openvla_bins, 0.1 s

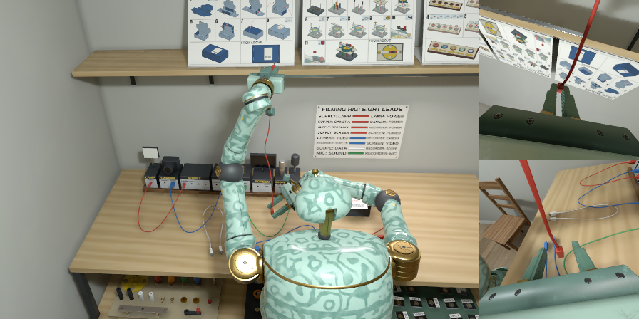R 135 209 1666, -77 62 16, -26 -54 80, 50. L 110 -297 1349, 29 -61 74, -95 -11 28, 11. Base. Camera 1262, -4 -82 -57

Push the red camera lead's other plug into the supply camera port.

128 128 129 129 128 127 22 128 128 128 128 128 128 0 128 128 128
